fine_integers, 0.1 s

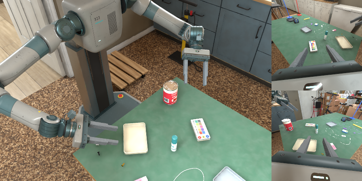R 604 -419 165, 59 69 -42, 72 -68 -10, 55. L 685 50 176, 50 -68 -54, -73 -67 17, 84. Camera 1122 -781 1019, -51 50 -70, 73 68 -6
60399,-41912,16480,-21359,-8439,-12924,5503,68485,5047,17633,22190,-8601,10925,8398

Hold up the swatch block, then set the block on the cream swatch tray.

56208,-42429,12795,-24075,-9482,-8736,4410,70845,2404,13146,23760,-8909,10474,8398
